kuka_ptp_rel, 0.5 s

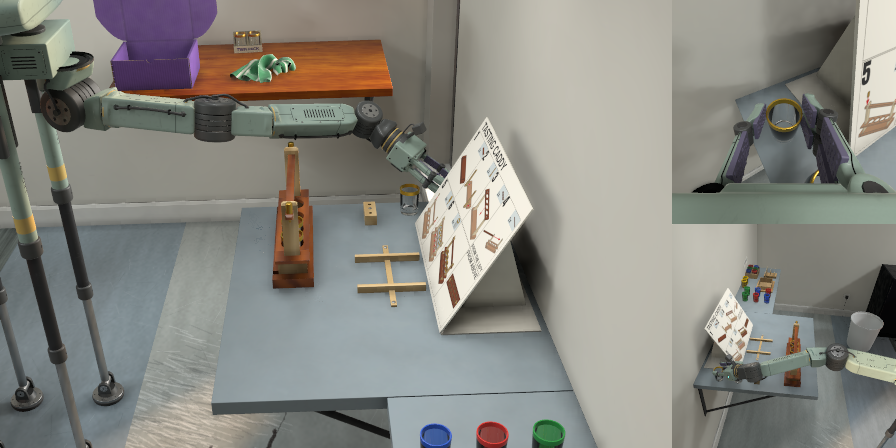R joints 22 89 -102 42 -140 51 76, 1104 -121 74, 75 -43 -50, -50 -87 0, 45. Torso joints 617. Base. Camera 823 -1831 942, 1 87 -49, 100 -2 -2

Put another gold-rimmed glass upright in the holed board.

PTP_REL {A1 0.68, A2 3.54, A3 2.04, A4 1.25, A5 3.06, A6 2.48, A7 -3.68}
GRIP(39.1)
